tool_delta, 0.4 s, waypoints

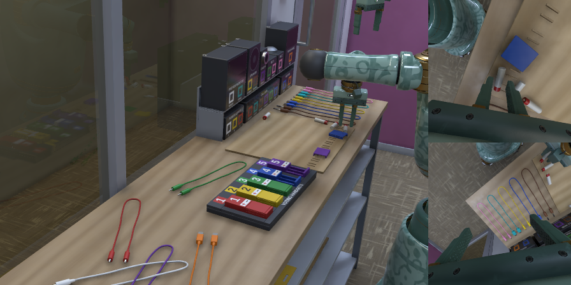R 575 445 2094, 0 100 0, -76 0 -65, 110. L 484 717 1846, 0 100 0, -98 0 22, 25. Base. Camera 1555, 2 40 92, 100 -4 0

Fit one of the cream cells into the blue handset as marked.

R501501501500500500500 L498500512500500499500 B500500500
